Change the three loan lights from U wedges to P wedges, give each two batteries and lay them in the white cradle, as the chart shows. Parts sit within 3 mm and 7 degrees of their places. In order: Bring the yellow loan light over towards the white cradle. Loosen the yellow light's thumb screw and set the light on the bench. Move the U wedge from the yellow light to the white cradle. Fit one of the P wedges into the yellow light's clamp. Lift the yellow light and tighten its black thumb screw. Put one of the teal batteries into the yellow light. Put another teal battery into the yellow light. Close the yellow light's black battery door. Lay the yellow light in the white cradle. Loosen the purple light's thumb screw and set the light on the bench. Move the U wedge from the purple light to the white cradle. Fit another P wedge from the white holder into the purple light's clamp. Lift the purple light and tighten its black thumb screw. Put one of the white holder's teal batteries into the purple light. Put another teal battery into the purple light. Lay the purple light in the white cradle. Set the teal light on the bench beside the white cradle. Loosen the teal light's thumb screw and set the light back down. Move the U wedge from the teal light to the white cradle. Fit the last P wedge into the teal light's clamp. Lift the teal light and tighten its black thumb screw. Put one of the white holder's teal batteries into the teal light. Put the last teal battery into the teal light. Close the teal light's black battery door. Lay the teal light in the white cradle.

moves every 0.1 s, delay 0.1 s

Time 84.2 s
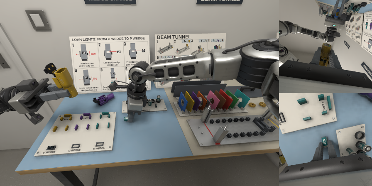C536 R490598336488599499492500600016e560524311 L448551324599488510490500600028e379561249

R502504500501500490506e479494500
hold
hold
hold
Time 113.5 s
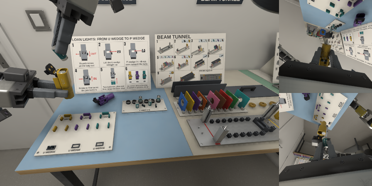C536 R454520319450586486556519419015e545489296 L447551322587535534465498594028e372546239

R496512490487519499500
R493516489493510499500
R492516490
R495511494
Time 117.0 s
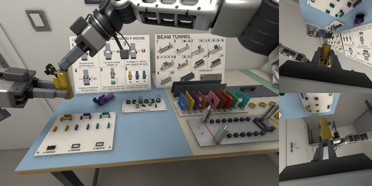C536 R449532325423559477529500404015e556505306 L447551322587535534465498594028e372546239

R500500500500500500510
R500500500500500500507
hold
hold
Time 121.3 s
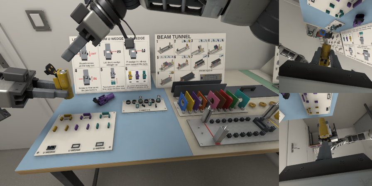C536 R453527324426563478529500404000e558501304 L447551322587535534465498594028e372546239

R476494492
R469495490
R470500491
R480507494
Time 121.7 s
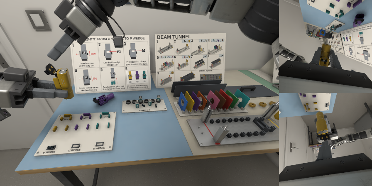C536 R445526321426563477529500404000e551500304 L447551322587535534465498594028e372546239

R492511498
R503507501
R509500503
R512497504
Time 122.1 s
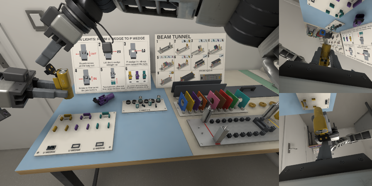C536 R440529320426563477529499404000e547501304 L447551322587535534465498594028e372546239

R514499504
R514502504
R512505503
R509507502
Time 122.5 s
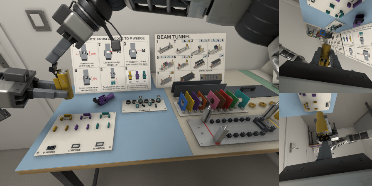C536 R446528322425563478528500404000e553501304 L447551322587535534465499594028e372546239

R507507502
R505508501
R503508501
R501507500
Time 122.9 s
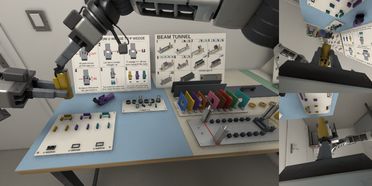C536 R449531323426563478528500404000e556502305 L447551322588535534465499594028e372546238

R500506500
hold
R499501499
R502495500 L501499500500500500500
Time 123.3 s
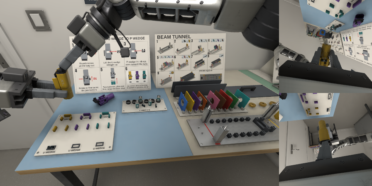C536 R450533323426563478528500404000e556503305 L447551322587535534464499593028e372546238

R506490501
R508486503 L501500500
R507488502
R504492501
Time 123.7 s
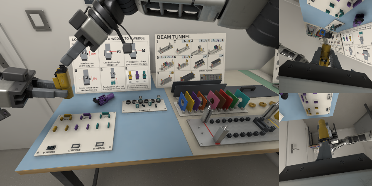C536 R452529324426563478529500404000e558501304 L447551322587535534464499593028e372546239

hold
hold
hold
R512498501
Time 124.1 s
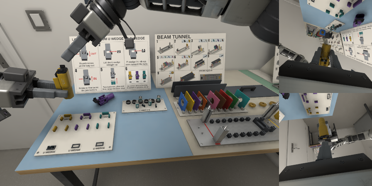C536 R453527324426563478529500404000e558501304 L447551322587535534464499593028e372546239

R526497502501500501500 L499501500500501501500
R537500500503499504500 L498504500504506506500
R540508496505499509540e552510493 L495509501508513512500
R537518491508500514540e558522492 L492514502511518517500
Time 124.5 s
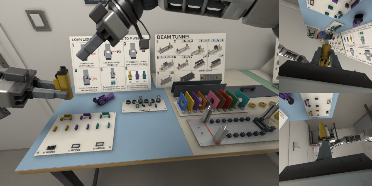C536 R464527324423560479529504404000e568502303 L446552322587539530471493595028e372547240

R533526487511500518540e559535490 L490516503514522520500
R530529485512499520529e554544488 L488517503515523522500
R530529484512499521500 L487517504515523523500
R530529484512500521500 L487517504515523523500
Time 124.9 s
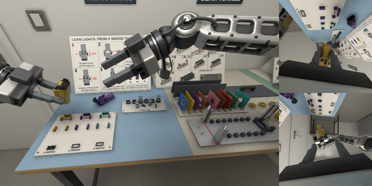C536 R480540317408537488524530408059e598521297 L441560324577563511513467594028e377549253

R531529484512500520500 L487517504514524522500
R531528484512499520500e534555467 L486517505514524522500
R530527484512499519500e526547465 L486517506515523522500
R524522487510500516500e518538469 L486516506515523522500
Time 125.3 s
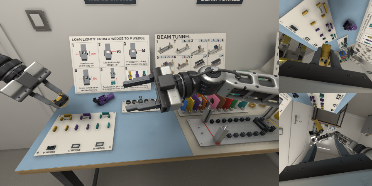C536 R493551311401510492512551415059e612544283 L435567326555583504555460573028e380548261

R518516490507500512500e511528476 L485515506515523522500
R509509495504499506500e505517487 L484515507515523522500
R503504498e501506496 L485515508515524522500
R500501500 L486515508515524522500
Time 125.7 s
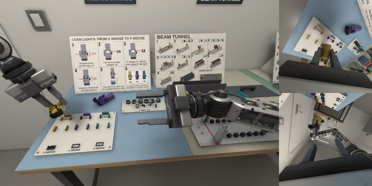C536 R498556308400500492506557418059e615551277 L429574329527596510587471540028e382546264

R500500500500500500500 L486515508514523521500
R500500500 L488522507512518518500
L491530505509513513500
L495533503505507507500
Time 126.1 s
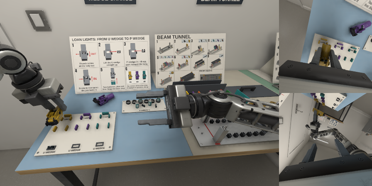C536 R498556308400500492506557418059e615551277 L424584332506597522599492510028e381548262

L499529501
L501522499500501500500
L500514499
L500506500
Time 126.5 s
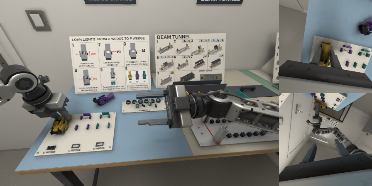C536 R498556308400500492506557418059e615551276 L423593332505597524600494507028e381551261

L500502500
hold
hold
L500501500500500500512
hold
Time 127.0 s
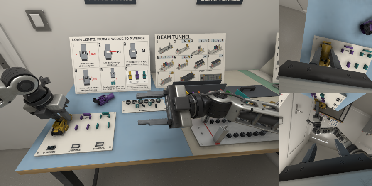C536 R498556308400500492506557418059e615551277 L423594332504597524600494507028e381552260

hold
hold
L499494500
L499481500
L505471506
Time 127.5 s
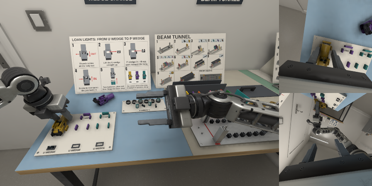C536 R498556308400500492506557418059e615551277 L423592332504597524600494507040e381551261

L516468516e512489524
L525475526500501500500e520491533
L531486532499503500500e528495538
L534497535499509501506e533498538
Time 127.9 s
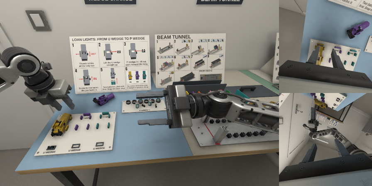C536 R498556308400500492506557418059e615551277 L431581340505597524600494506040e389547273

L536501536499517502500e536497536
L536504536499525503500e538495533
L536505536499531503500
L535506535499533503500
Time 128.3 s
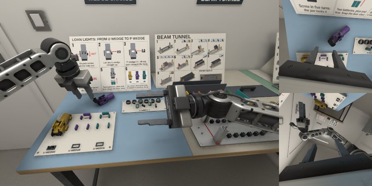C536 R498556308400500492506557418059e615551277 L446581355508598519598496478046e405545288

L535507535499534503500
L531507531499531503500
R500500500 L525505525499524503500
L515503516500515502500
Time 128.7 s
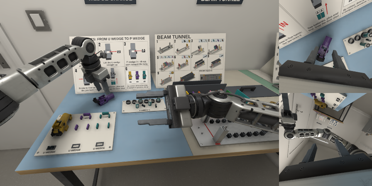C536 R498556308400500492506557418059e615551277 L460584369511599512578499437046e427540298

L506501507501507501500
hold
hold
hold
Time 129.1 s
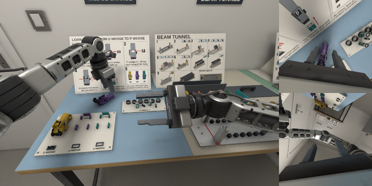C536 R498556308400500492506557418059e615551277 L463584372511599511571500430046e431539299

hold
L499514501
L499528502500499500500
L499532501
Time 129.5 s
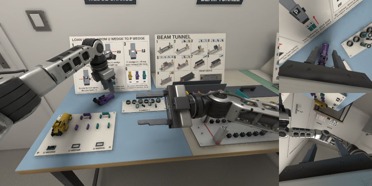C536 R498556308400500492506557418059e615551277 L462590372511599511572500431046e431542298

L500525500
L500514500
hold
hold
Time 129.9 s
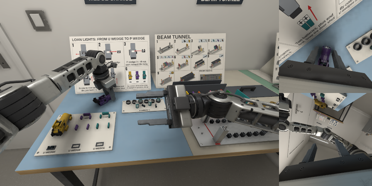C536 R498556308400500492506557418059e615551277 L462597372511599511572500431046e432546298

L500500500500500500460
L500500500500500500460
L500500500500500500460
hold
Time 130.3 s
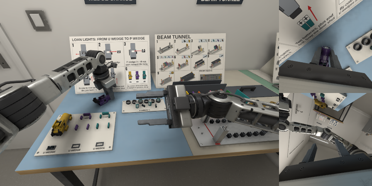C536 R498556308400500492506557418059e615551277 L462597372511599511572500431028e432546298

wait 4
R487500499 L500485500
R475500498 L500470498500499500500
R470500497 L503459490500495500500e485482499
R474500498 L507457479500490500500
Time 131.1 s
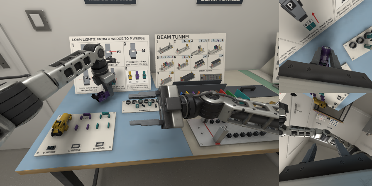C536 R491556308400500492507557418059e612553280 L462589371511599512573500432028e431543298

R485500498 L510463467500484500500
R495500499 L513472458499480499500
R500500500 L515477453499478499500
L515477452499477500500
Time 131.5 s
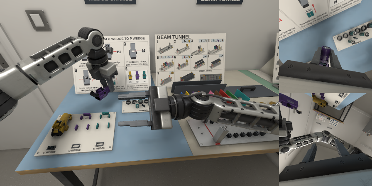C536 R486556307400500492506557418059e608554285 L467574357508599514588500452028e420540296

L515477453499477500500e486487495
Re500500500 L515477453499478500500e487471495
L515477452499478500500e490461495
L515478453499478500500e495461495
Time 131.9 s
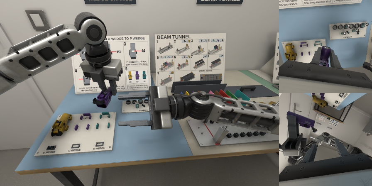C536 R486556307400500492506557418059e608554285 L473565337503599516598500483028e413534293

L512482461499481500500e498471496
L509487471499486499500e501478497
L505493485499492499500
L502497495
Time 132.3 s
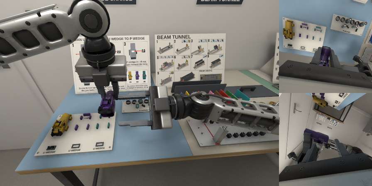C536 R486556307400500492506557418059e608554285 L478558322499599516600500508028e412520291

L501500499499500500500
hold
hold
hold
R495506503500499501500
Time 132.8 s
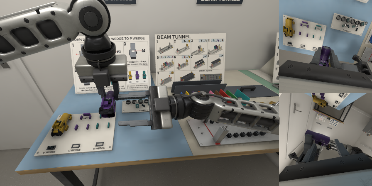C536 R486556307400500492506557418059e608554285 L478558321499599515600500508028e412520291

R491512506500499502500
R492511503
R497504496500500501500
R500491489 L500499500
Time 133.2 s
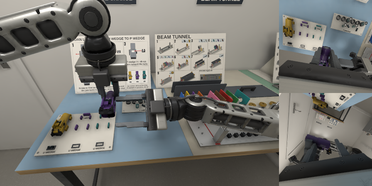C536 R483559308400498491506557418059e605558287 L478558321499599515600500508028e412520291

R501482485
R502483490
R502492500
R500508510
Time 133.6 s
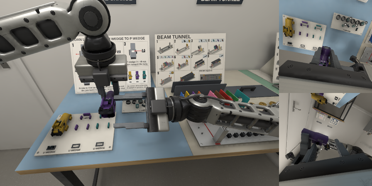C536 R484554305400498492506558418059e607554286 L478558322499599516600500508028e412520291

R498519513
R498517508
R499506499
R500492490
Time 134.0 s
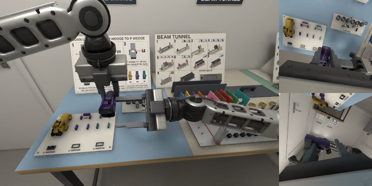C536 R483559308400498491506557418059e605558286 L478558322499599515600500508028e412520291

R501482485
R502481489
R502492500
R500508510
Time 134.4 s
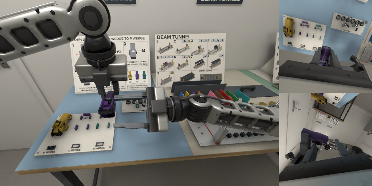C536 R484554305400498492506558418059e607554286 L478558322499599516600500508028e412520291

R498519513
R498517507
R499506498
R500491490
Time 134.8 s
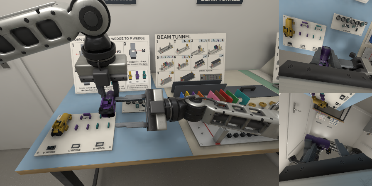C536 R483560308400498491506558418060e605558286 L478558322499599515600500508028e412520291

R501481485
R501482489
R502492500
R501508510
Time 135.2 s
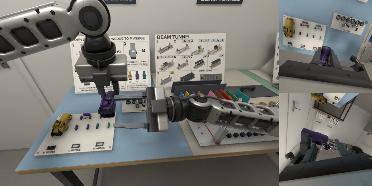C536 R484554305400498492506558418059e607555286 L478558322499599516600500508028e412520291

R499519513
R498517507
R498506499
R499492490
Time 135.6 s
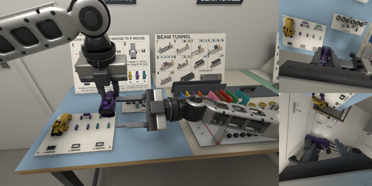C536 R483560308400498491506558418060e605558286 L478558322499599515600500508028e412520291

R501482485
R502481489
R502491499
R500508510
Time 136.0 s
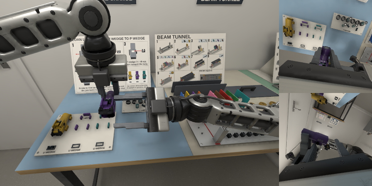C536 R484554305400498492506558418059e607554286 L478558322499599516600500508028e412520291

R499519514
R498517508
R498507498
R500492489
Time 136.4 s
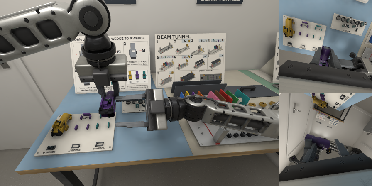C536 R483560308400498491506558418059e605558286 L478558322499599515600500508028e412520291

R502481485
R502481489
R501492500
R500508510
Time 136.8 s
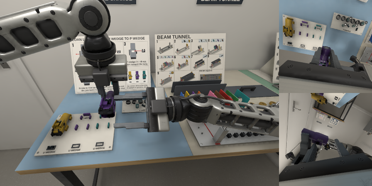C536 R484554305400498492506558418059e607554286 L478558322499599515600500508028e412520291

R499519513
R498517507
R498506498
R500492490
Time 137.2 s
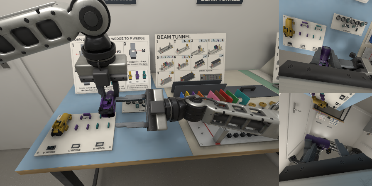C536 R483559308400498491506557418059e605558286 L478558322499599515600500508028e412520291

R501482485
R502481489
R502492500
R500508510
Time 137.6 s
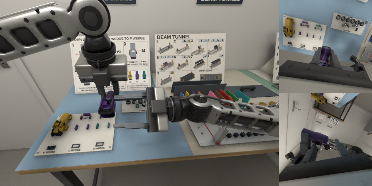C536 R484554305400498492506558418059e607555286 L478558322499599515600500508028e412520291

R498519513
R498516507
R499506499
R500492490
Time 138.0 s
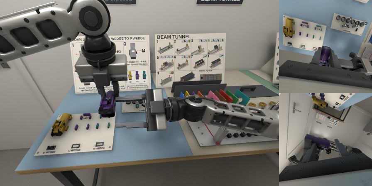C536 R483559308400498491506557418059e605558286 L478558322499599515600500508028e412520291

R501482485
R502482489
R502490499
R501496503
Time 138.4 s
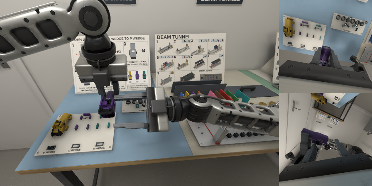C536 R484554305400498492506558418059e607554286 L478558322499599516600500508028e412520291

hold
hold
hold
R499511507
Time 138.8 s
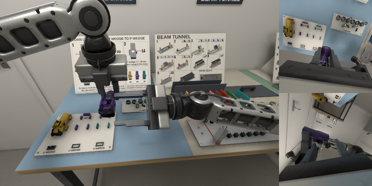C536 R484553305400498491506558418059e607554286 L478558322499599515600500508028e412520291

R498521512
R498519508
R499507499
R500492489
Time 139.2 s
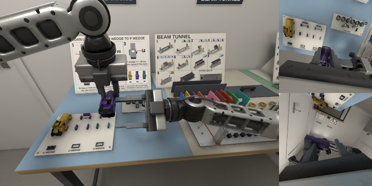C536 R483560308400498491506558418060e605558286 L478558322499599515600500508028e412520291

R501482485
R501481489
R502491500
R501507510
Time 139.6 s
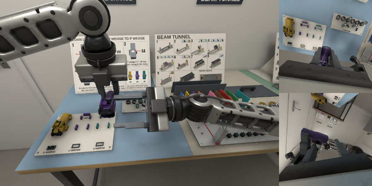C536 R484554305400498492506558418059e607554286 L478558322499599515600500508028e412520291

R499519513
R497517507
R498508499
R499500496
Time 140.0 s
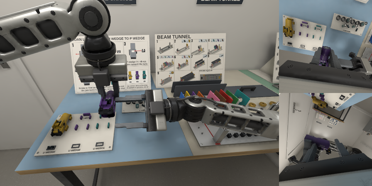C536 R483560308400498491506558418060e605558286 L478558322499599515600500508028e412520291

R500496496
R501494499
R501494502
R501495502
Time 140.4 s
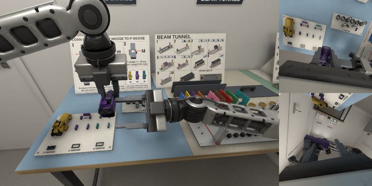C536 R483559308400498492506557418059e605558286 L478557321499599515600500508028e412520291

hold
hold
hold
R514498501501500500500
R528499504503499497500 L501502500
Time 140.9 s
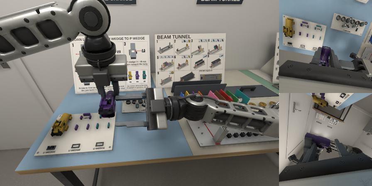C536 R484558308400498491506558419059e607556285 L478558322499599515600500508028e412520291

R531509514509493487500e513477495 L505512502500501500500
R527520527515487475460e500468512 L508526504500503499500
R524528537519484466460 L510539507499504499500
R522530539521483463475 L512546507499505499500
